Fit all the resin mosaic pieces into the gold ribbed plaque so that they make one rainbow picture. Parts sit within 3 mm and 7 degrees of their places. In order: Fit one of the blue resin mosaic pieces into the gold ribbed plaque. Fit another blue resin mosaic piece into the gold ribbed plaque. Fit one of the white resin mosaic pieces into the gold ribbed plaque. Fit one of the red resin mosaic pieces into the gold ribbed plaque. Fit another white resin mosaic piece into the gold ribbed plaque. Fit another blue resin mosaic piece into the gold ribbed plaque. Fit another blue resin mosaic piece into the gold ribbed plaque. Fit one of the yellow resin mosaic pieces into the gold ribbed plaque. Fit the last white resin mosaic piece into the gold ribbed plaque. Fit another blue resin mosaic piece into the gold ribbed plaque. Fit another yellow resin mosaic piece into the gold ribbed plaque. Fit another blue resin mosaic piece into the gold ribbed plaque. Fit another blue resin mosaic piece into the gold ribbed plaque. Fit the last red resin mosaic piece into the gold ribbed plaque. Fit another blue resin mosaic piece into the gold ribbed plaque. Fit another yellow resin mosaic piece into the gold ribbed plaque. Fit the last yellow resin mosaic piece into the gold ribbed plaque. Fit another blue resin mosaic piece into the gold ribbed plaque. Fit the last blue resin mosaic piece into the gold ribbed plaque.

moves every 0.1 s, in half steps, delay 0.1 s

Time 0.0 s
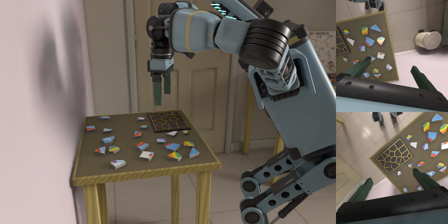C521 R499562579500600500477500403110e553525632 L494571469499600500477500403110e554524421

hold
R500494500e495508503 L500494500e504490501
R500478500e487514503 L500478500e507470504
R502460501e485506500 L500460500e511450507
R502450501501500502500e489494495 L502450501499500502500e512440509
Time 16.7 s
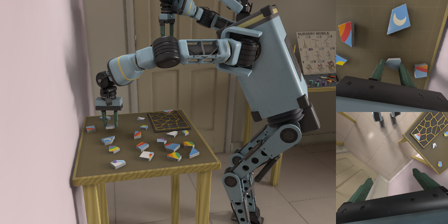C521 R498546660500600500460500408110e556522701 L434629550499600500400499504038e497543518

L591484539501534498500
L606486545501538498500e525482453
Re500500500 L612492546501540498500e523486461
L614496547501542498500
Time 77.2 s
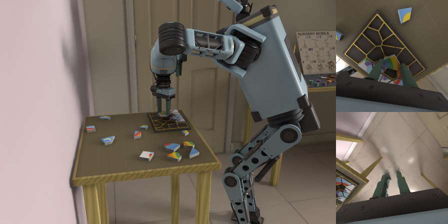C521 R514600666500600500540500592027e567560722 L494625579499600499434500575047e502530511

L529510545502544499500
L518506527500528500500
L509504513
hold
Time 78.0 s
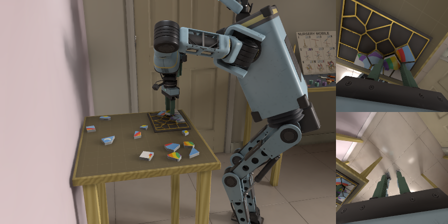C521 R514600666500600500540500592027e567560722 L500628588499600500461499592047e497530524

L500506500
L500510500
L500512500
L500510500
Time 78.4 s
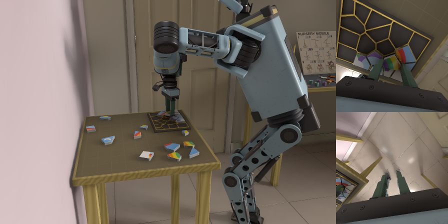C521 R514600666500600500540500592027e567560722 L500629588499600500461500592047e497530524

L500508500
L500506500
L500504500
hold
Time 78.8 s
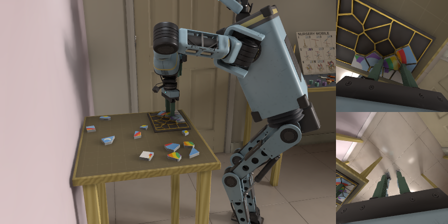C521 R514600666500600500540500592027e567560722 L500631588499600500461500592047e496531525

hold
L500500500500500500510
L500500500500500500505
hold
hold
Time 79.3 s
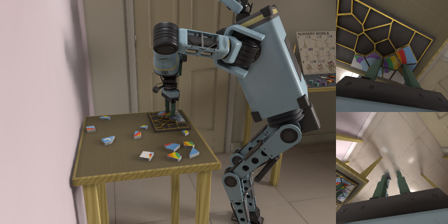C521 R514600666500600500540500592027e567560722 L500631588499600500460500592052e496531525

L500498500
L500492500
L500482500
L500468500
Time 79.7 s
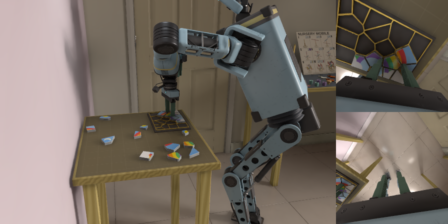C521 R514600666500600500540500592027e567560722 L500630588499600500461500592052e497530524

L500456500e510484480
L500450500e511482480
L500452500
L500462500
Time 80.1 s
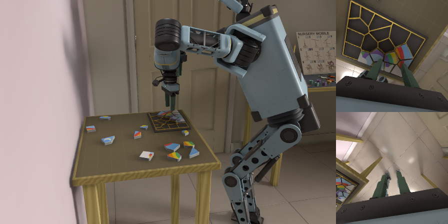C521 R514600666500600500540500592027e567560722 L500621588499600500461499592052e498527521

L500474500
L500490500
hold
hold
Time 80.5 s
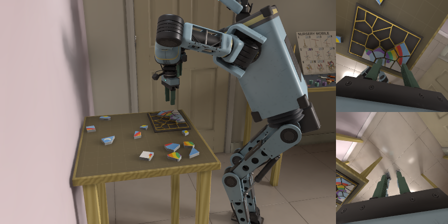C521 R514600666500600500540500592027e567560722 L500615588499600500460500592052e500524520

L500500500
hold
B501500504
B502500512
B503501522
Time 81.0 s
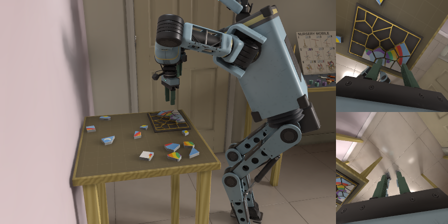C521 R514600666500600500539500592027e566560721 L500615588499600500460500592052e500524519

B504501531
B506502539
B507502546
B508502553
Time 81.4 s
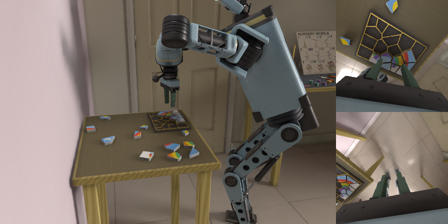C521 R506600657500600500531500595027e554560717 L500615578499600500452500588052e506524510

B509502560
B510503566
B511503570
B511504575
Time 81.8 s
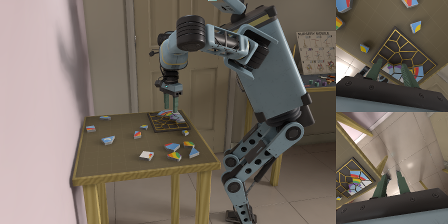C521 R494600637500600500514500599027e530560705 L501615558499600500438500578052e519524492

B511504578
B512504580
B512503582
B512503582
